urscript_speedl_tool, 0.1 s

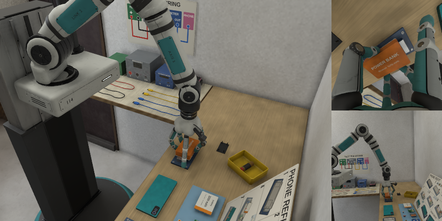R 82 737 786, 0 100 0, -89 0 46, 61, tips 0 -39 146, 100 -33 140, 22 31 146, -22 31 146, -89 -29 145. Base. Camera 781, 0 59 81, 100 0 0

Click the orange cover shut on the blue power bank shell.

speedl(in_tool([0.008, -0.002, 0.022, 0.00, 0.00, 0.00]), a=5)
rq_move(181)
set_thumb([0.000, 0.000, 0.000])
set_index([0.000, 0.000, 0.000])
set_middle([0.000, 0.000, 0.000])
set_ring([0.000, 0.000, 0.000])
set_little([0.000, 0.000, 0.000])
set_base([0.000, 0.000, 0.00])
